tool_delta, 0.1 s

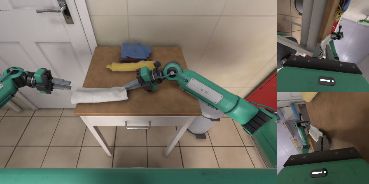R -46 469 394, -87 49 0, 49 87 0, 3. L -329 481 412, 97 25 -1, 25 -96 12, 20. Base. Head 0 52. Camera 1300, 0 79 61, 100 0 0

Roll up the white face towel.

R500500500500500500497 L500497500498500499500 B500500500 E500500
